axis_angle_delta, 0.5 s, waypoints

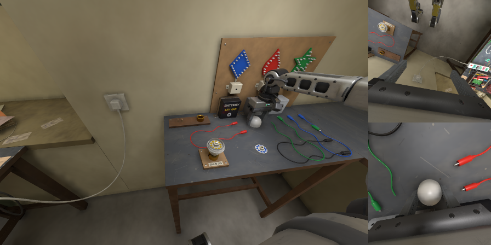R 434 -506 867, 0 0 -100, 19 98 0, 56. L 382 131 1285, 0 0 -100, 0 100 0, 110. Base. Head -20 40. Camera 120 -29 1242, 72 -26 -64, -34 -94 0

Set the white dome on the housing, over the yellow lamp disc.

right position: -0.4 1.2 8.2; rotation: 0.07 -1.00 -0.05 0.2; gripper: 5.1
left position: 0.0 0.0 0.0
base: 0.0 0.0 0.0
head: 0.1 0.0
